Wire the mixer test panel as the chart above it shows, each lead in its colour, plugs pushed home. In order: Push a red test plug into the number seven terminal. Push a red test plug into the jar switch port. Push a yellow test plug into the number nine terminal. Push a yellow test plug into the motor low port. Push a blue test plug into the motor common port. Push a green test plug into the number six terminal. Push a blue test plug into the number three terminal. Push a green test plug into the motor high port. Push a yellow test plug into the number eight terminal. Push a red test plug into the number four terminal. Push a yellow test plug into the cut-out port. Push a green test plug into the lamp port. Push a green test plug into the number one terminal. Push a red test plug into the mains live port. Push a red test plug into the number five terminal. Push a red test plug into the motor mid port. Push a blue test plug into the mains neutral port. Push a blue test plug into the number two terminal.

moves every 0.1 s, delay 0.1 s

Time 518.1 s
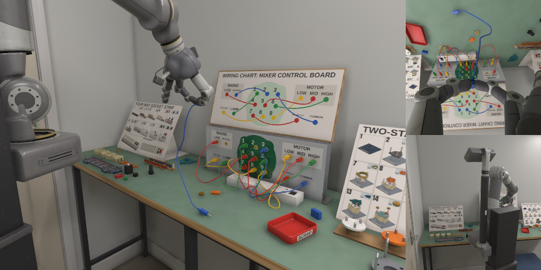C513 R494525458534585541430494571004t500484659i530626655m500512661r470626656e385418421

R493527528500497500500
R495525527
R497517519500499500500
R499509510
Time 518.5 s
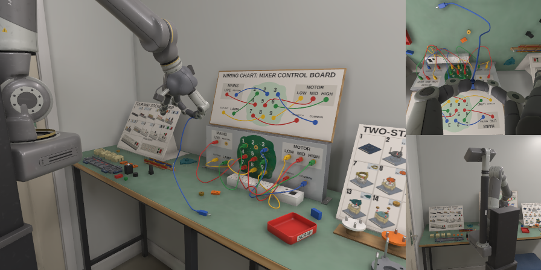C513 R492534468532585541428494569004t500484659i530626655m500512661r470626656e390418426

R499506506501499500500
R500505506
R500505507
R500506507500499499500
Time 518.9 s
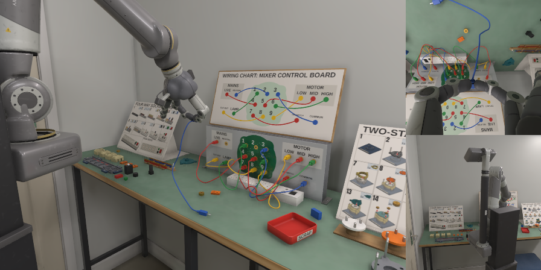C513 R492537471532585542428493569004t500484659i530626655m500512661r470626656e393418428

R500506506
R501505506
R501505507e506501499
R501507508500499500500e509501498
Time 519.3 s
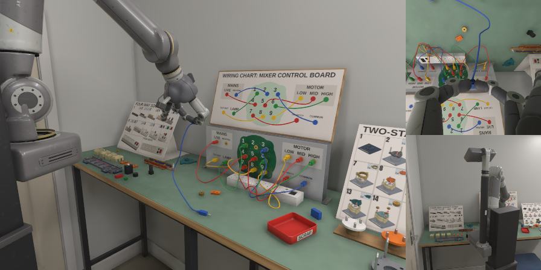C513 R493540474532585542427494568004t500484659i530626655m500512661r470626656e395419430

R502510510e512502498
R502512513e515502498
R503512514e515503499
R502511513500499500500e515503500
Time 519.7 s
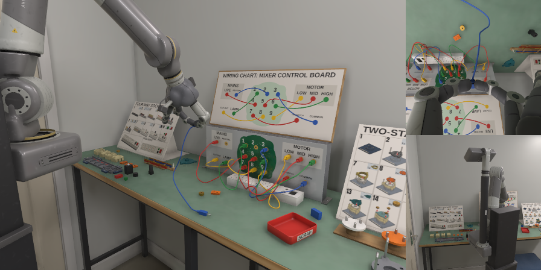C513 R493544478532585542427494568004t500484659i530626655m500512661r470626656e400420429

R504513515e517504501
R508519521500499499500e527507503
R512525525500498499500e535510503
R515526527e539513501
